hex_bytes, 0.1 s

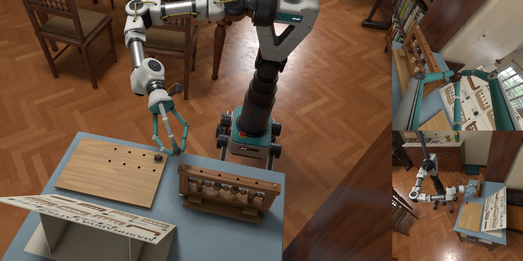R -25 729 522, 33 21 -92, -88 -29 -38, 22, tips 0 -18 199, 15 8 199, -15 8 199. Base. Camera 1758, 4 77 63, 100 -5 0

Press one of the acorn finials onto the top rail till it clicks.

8037D28327EA83C796F5F800800800800800800800800800800800800
